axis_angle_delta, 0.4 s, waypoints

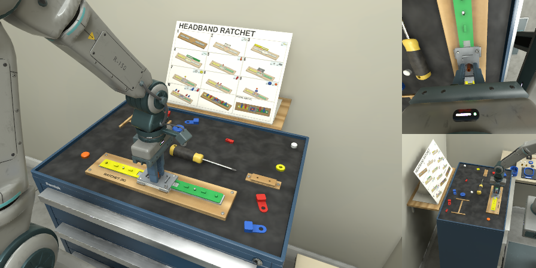R 406 -33 36, 0 0 -100, -100 -4 0, 19. Base. Camera -39 -368 538, 74 35 -57, 43 -90 0

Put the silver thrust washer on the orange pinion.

position: 0.0 0.0 -0.1; rotation: 0.64 -0.03 0.77 0.4; gripper: 3.4
base: 0.0 0.0 0.0
